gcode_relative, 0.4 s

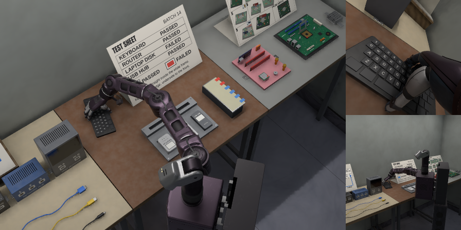R 575 -432 809, 1 2 -100, 80 60 2, 81, tips 13 -12 102, 18 89 104, 4 91 104, -11 88 101, -23 87 86. Base. Camera -65 568 2430, 16 -55 -82, -97 -26 -2

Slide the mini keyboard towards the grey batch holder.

G91 G1 X0.1 Y-0.3 Z0.2 A0.0 B0.0 C0.0 S72.9
M100 (thumb) 0.0 8.4 0.9
M100 (index) -0.1 -1.3 0.3
M100 (middle) 0.0 4.2 -1.0
M100 (ring) 0.0 1.9 0.4
M100 (little) -0.2 1.3 -1.4
